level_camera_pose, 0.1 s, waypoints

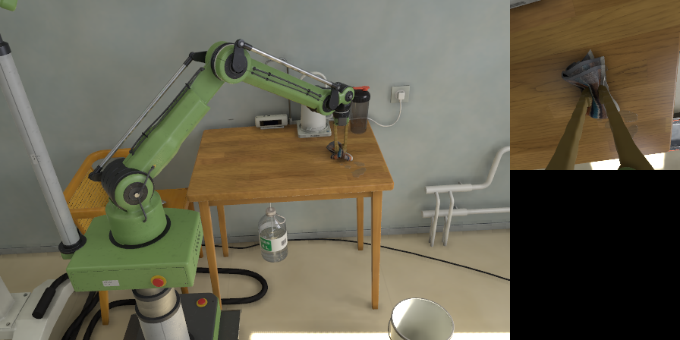R 274 982 1680, -1 100 -1, 100 1 -3, 10. Camera 1757, -5 53 85, 100 9 0
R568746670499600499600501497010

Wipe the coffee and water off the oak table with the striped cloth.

R573746673500600500600500497006
